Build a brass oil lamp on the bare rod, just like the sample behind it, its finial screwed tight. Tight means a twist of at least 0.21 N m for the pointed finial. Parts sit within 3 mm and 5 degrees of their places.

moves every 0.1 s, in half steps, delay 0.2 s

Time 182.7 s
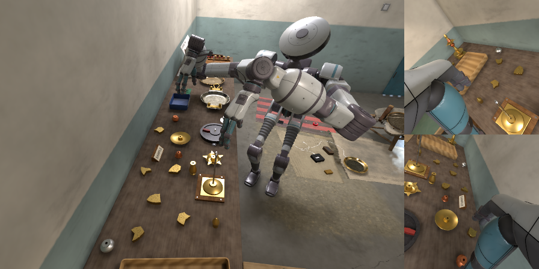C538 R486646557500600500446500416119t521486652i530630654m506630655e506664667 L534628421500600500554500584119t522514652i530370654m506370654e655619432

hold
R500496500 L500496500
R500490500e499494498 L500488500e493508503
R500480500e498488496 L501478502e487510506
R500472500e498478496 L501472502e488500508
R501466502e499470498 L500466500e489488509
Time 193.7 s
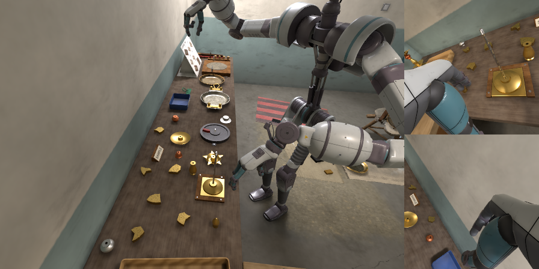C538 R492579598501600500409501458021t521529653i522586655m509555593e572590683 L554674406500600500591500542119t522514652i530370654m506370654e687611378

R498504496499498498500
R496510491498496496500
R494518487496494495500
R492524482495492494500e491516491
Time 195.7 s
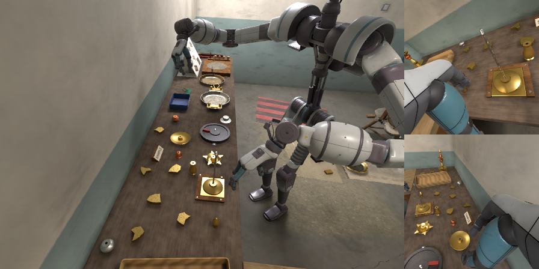C538 R483624554540587472436504423021t521529653i522586655m509555593e556604666 L554674406500600500591500542119t522514652i530370654m506370654e687612378

R491570432484496490500e472506469
R490576436487496491500e472506469
R490576441488498492500e472502469
R489574443490500493500e472500469
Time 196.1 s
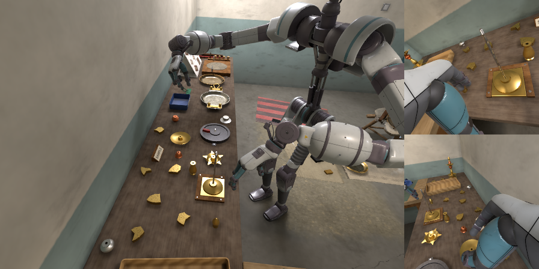C538 R481639539549580465441501419021t521529653i522586655m509555593e549606659 L554674406500600500591500542119t522514652i530370654m506370654e687612378

R487572449494502496500e474498468
R488574455495502498500e474498468
R486570460495504498500e475494470
R485572467499506498500e475492470
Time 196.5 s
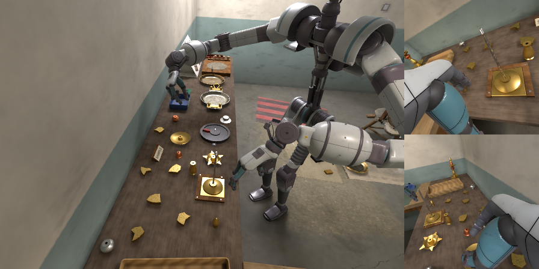C538 R479655527552576460441498419021t521529653i522586655m509555593e543606651 L554674406500600500591500542119t522514652i530370654m506370654e687611378

R481566473e476490471
R480562481502506504500e477488473
R483562486503506503500e478490477
R481554491504506505500e481488478
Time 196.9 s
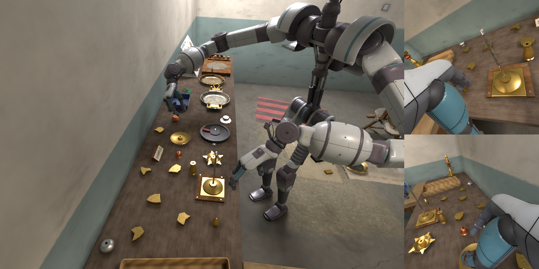C538 R475670521551575458438499421021t521529653i522586655m509555593e537604644 L554674406500600500591499542119t522514652i530370654m506370654e687612378

R479554497504506505500e481488478
R478544499504506505500e484486479
R481544502507506506500e485488483
R480534505505506506500e487488486
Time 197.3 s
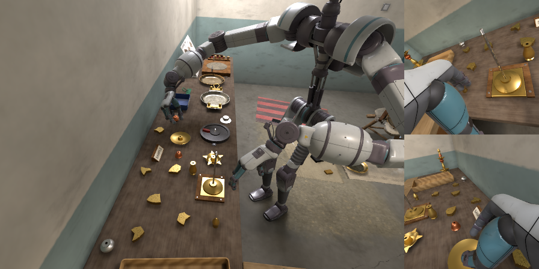C538 R470681520548577459435499424021t521529653i522586655m509555593e533602639 L554674406500600500591500542119t522514652i530370654m506370654e687611378

R483532506504504505500e488490488
R483524506504504505500e490490487
R489520505506502504500e493492490
R489512505503502503500e495492494
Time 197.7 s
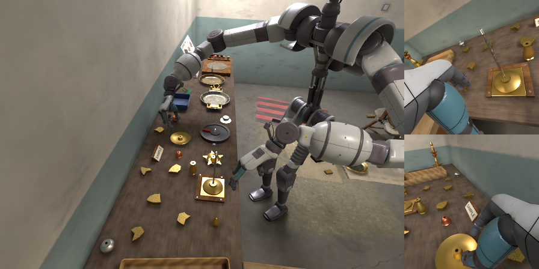C538 R466689521544580460433500426021t521529653i522586655m509555593e531600636 L554674406500600500591499542119t522514652i530370654m506370654e687612378

R495512504e496496495
R496506502501500502500
R497498499501500502500
hold
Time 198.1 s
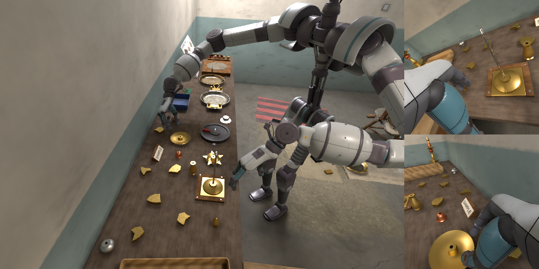C538 R465690521542582461432500426021t521529653i522586655m509555593e530599635 L554674406500600500591500542119t522514652i530370654m506370654e687611378

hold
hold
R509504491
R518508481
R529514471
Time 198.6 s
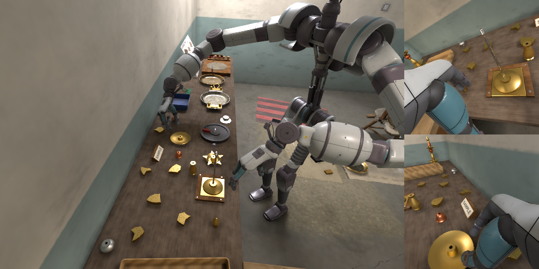C538 R465690521542582461432500427021t521529653i522586655m509555593e530599635 L554674406500600500591500542119t522514652i530370654m506370654e687611378

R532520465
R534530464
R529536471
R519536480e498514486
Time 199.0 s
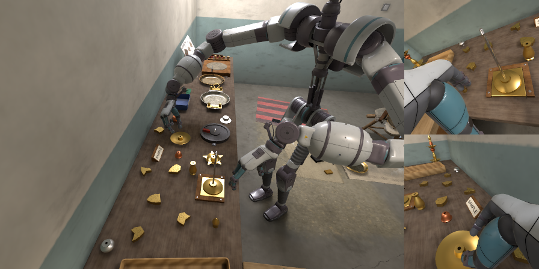C538 R471694515542582461432500426021t521529653i522586655m509555593e529601632 L554674406500600500591500542119t522514652i530370654m506370654e687611378

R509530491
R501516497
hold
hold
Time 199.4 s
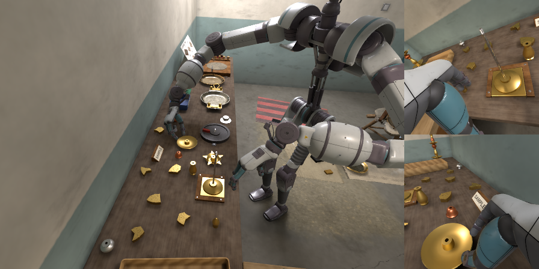C538 R474701511542582461432500426021t521529653i522586655m509555593e529604630 L554674406500600500591500542119t522514652i530370654m506370654e687612377

R502500499
R502498499
R500484500
R498466501
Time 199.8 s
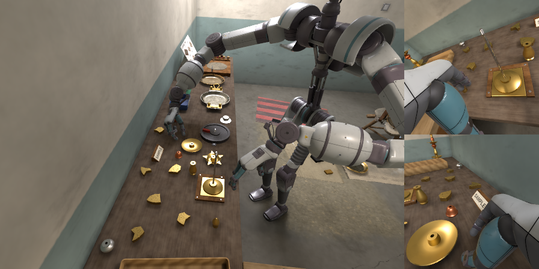C538 R474701511542582461432500426021t521529653i522586655m509555593e529604630 L554674406500600500591500542119t522514652i530370654m506370654e687612377

R497438499500496500500
R497418497500490500500e490454511
R497408488500488500500e486450504
R503422477500486500500e486462493
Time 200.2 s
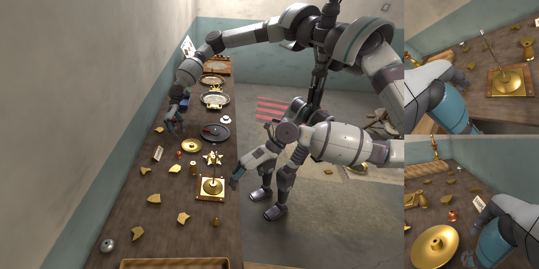C538 R474692511543582462434500425021t521529653i522586655m509555593e528597633 L554674406500600500591500542119t522514652i530370654m506370654e687612377

R517484470500488500500 L500502500
R528546470500490500500
R529562476
R516538486
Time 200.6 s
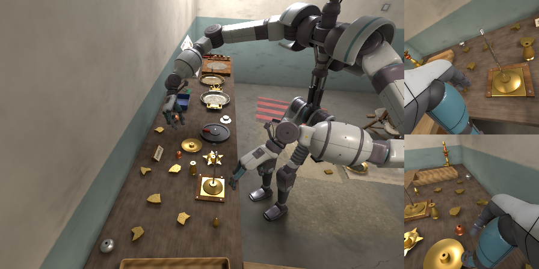C538 R476682506546582466441500420021t521529653i522586655m509555593e526596629 L554674406500600500591500542119t522514652i530370654m506370654e687612378

R506516495500500500500
hold
hold
R500500500
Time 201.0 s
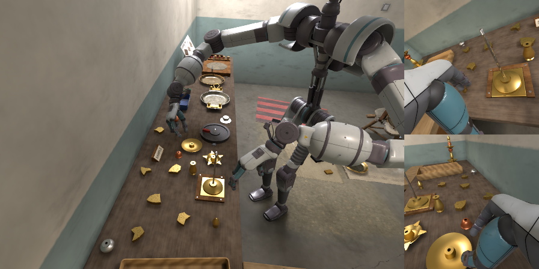C538 R480690504546582467442500418021t521529653i522586655m509555593e526599628 L554674406500600500591500542119t522514652i530370654m506370654e687612378

R502502499
R510504493
R522508486
R533516476e496500491
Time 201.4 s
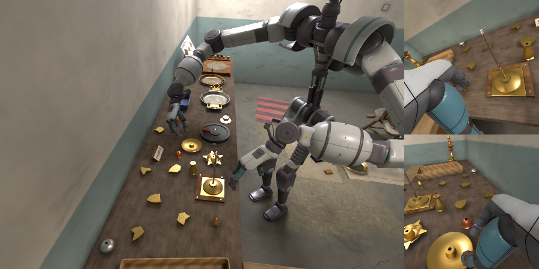C538 R480690503546582467442500419021t521529653i522586655m509555593e527599628 L554674406500600500591500542119t522514652i530370654m506370654e687612378

R539522471e496502486
R539530471e498510486
R535536475e500516485
R526540486e502522486
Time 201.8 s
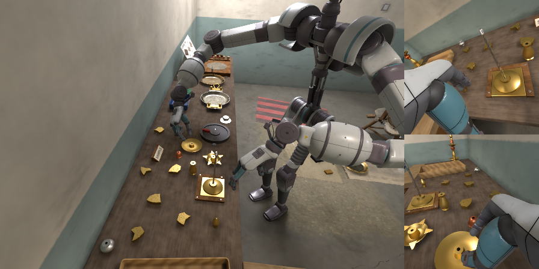C538 R487694498546582467442500419021t521529653i522586655m509555593e526600625 L554674406500600500591500542119t522514652i530370654m506370654e687611378

R510528493e504518489
R504516498e502512495
R502508499e501506497
Re500502500
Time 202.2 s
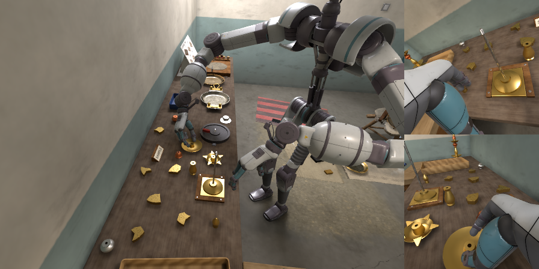C538 R491701495546582467442500419021t521529653i522586655m509555593e526604623 L554674406500600500591500542119t522514652i530370654m506370654e687611378

hold
hold
R500502500
R497504499
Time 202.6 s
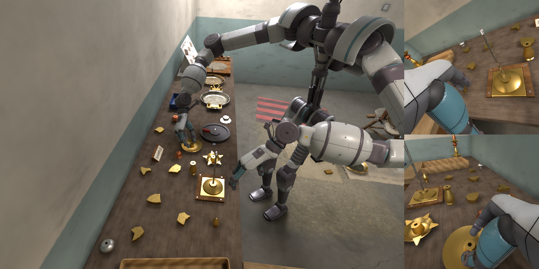C538 R491702495546582467442500419021t521529653i522586655m509555593e526604623 L554674406500600500591500542119t522514652i530370654m506370654e687612378

R497506499
R499508498
R500508500
R501508502
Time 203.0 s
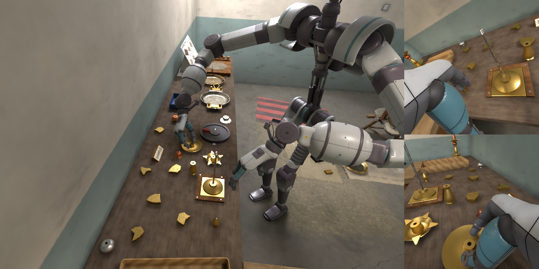C538 R491702495546582467442500419021t521529653i522586655m509555593e527605622 L554674406500600500591500542119t522514652i530370654m506370654e687612378

R500500500
hold
Rt499500500
hold
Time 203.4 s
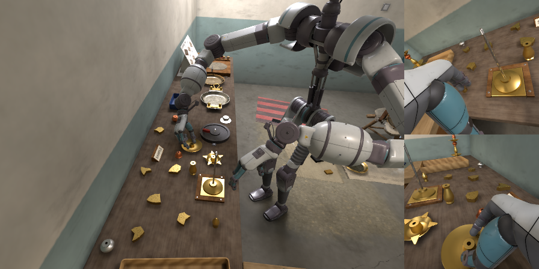C538 R491703495546582467442500419021t522529653i522586655m509555593e527605622 L554674406500600500591500542119t522514652i530370654m506370654e687612378

hold
Rt499500500
R501502502
R501504502
R500506500t499503500i500496500
R502506499t499505500i501494500
Ri501494500
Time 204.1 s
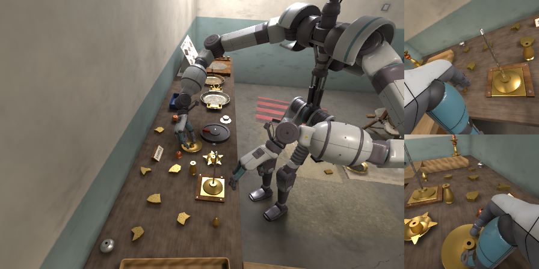C538 R491703495546582467442500419020t522530653i522586655m509555593e527606622 L554674406500600500591500542119t522514652i530370654m506370654e687611378

Rt499500500i501494500
Ri500494500
Ri500494500
Ri500494500
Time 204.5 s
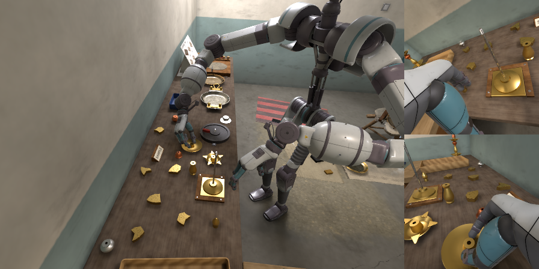C538 R491703495547582467442500419014t523532654i524578655m509555593e527605622 L554674406500600500591500542119t522514652i530370654m506370654e687612378

Rt499505499i501496499
Rt500516496i503486495m500500497
Rt501527492i504477490m500499496
Rt501530490i505473488m500500496
Ri505473489m500500496
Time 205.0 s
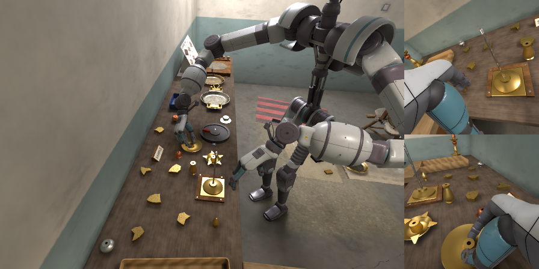C538 R491703495547582467442500419010t523534653i524574655m509554590e527606622 L554674406500600500591500542119t522514652i530370654m506370654e687612378

Rt501529491i502472488m500500496
Rm500500496
Rt505526492i491473487m500500496
R498502501t507524492i488473487m500500496
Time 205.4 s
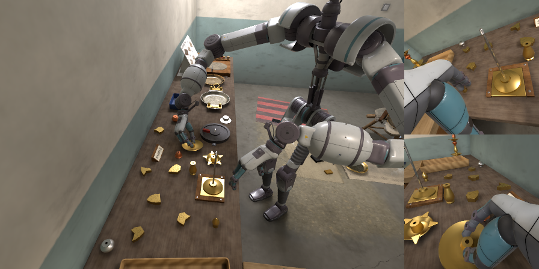C538 R491703495546582467442500419003t520539652i542571654m509554585e527605622 L554674406500600500591500542119t522514652i530370654m506370654e687611378

R498490501t509524492m500500496
R502468499t511525492i502471488
R502436495t511524492i504475490m500501498
R502410490498496501500t508528491i505473489m500501498e486444513
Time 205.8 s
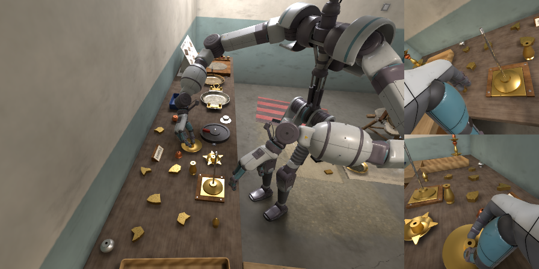C538 R491700495547582467442500419008t522535653i524574655m509555580e526604623 L554674406500600500591499542119t522514652i530370654m506370654e687612378

R505400482499494498500t504528491e485440505
R509398472501490497500e483442497
R512398459500488500500e481446487
R518406452500486500500e480454476
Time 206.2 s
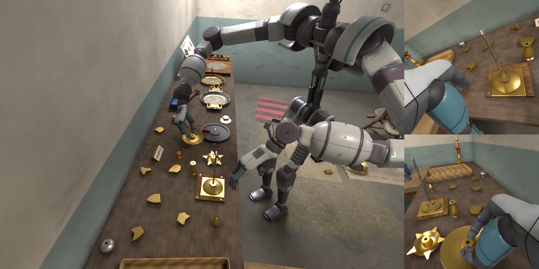C538 R492680491548582468445500416009t526535653i526574655m509556578e523591625 L554673406500600500591500542119t522514652i530370654m506370654e687611378

R520410442500486500500e479460464
R522412433500486500500e478462453
R526424427501486497500e478470442
R527430419501484497500e478474433
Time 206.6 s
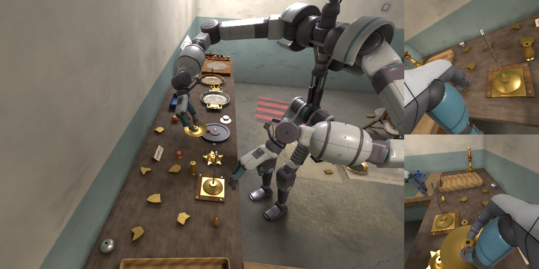C538 R497660479550582473454499411009t525535653i526574655m509556578e519581618 L554674406500600500591500542119t522514652i530370654m506370654e687612378

R529436414500484500500e481478425
R530442411500484500500e484480422
R533448408500486500500e486484416
R534456405500488500500e489488413
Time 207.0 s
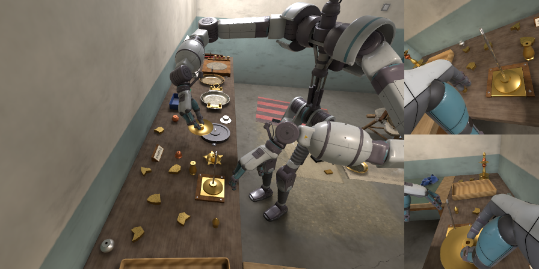C538 R503646461554582480465500406009t525535653i526574655m509556578e514576602 L554674406500600500591500542119t522514652i530370654m506370654e687611378

R533460404498488501500e493488408
R535470403498488501500e498492404
R535486400500490500500e501500401
R534500405500494500500e505508405
